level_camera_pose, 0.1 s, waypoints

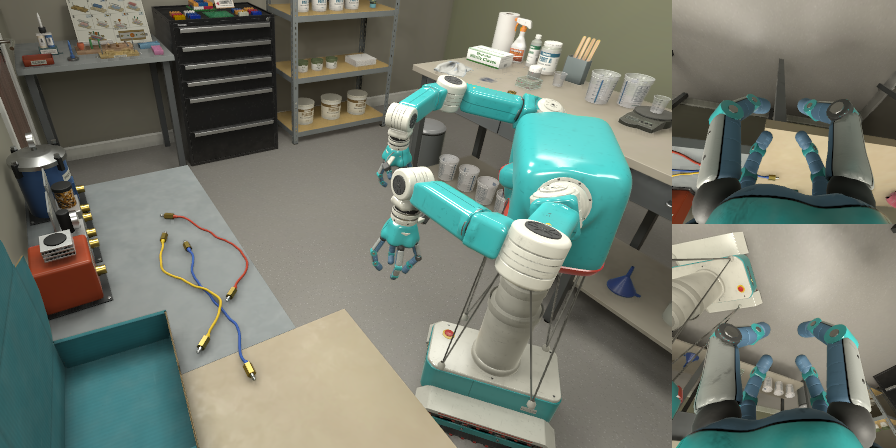R 208 668 1176, 4 99 11, -31 -9 94, 44, tips 0 -29 123, 29 0 123, 0 29 123, -29 0 123. L 163 673 786, -9 99 -10, 100 9 -2, 44, tips 0 29 123, 29 0 123, 0 -29 123, -29 0 123. Base. Camera 768, 3 58 82, 100 -5 0
R552667544504599511469491594044t500500500i500500500m500500500r500500500 L541668446491599490600509498044t500500500i500500500m500500500r500500500 B500500500

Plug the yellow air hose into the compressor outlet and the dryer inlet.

R552667544504599511468491594044i501500500r499500500 B484506436
